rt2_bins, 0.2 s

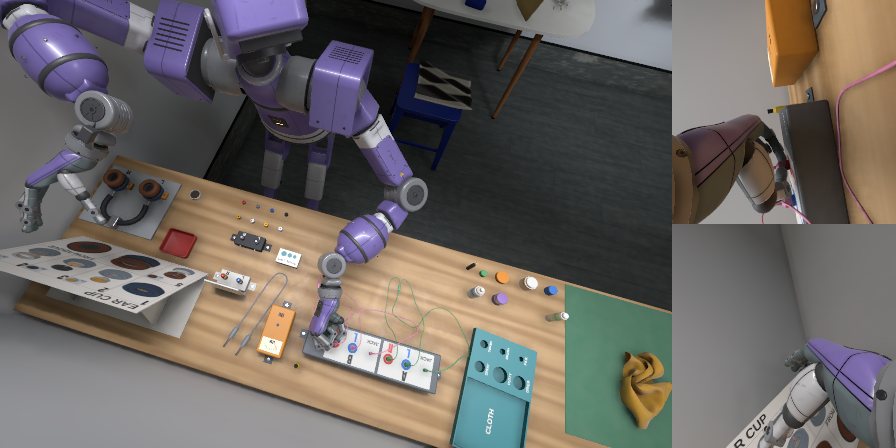R 528 -230 388, 73 27 -63, 44 -89 12, 96, tips 15 -12 123, 21 106 124, 4 106 125, -13 107 122. L 586 342 55, 53 71 -47, -82 56 -9, 1, tips 14 -35 105, 20 -56 108, 7 -45 63, -10 -43 56. Base. Camera 615 303 961, -38 -6 -92, -27 96 5

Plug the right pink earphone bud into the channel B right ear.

0 128 128 128 128 128 128 0 128 128 128 128 128 128 128 128 128 128 128 128 128 128 127 128 128 128 255 129 125 126 129 131 126 128 128 128 128 128 128 128 128 128
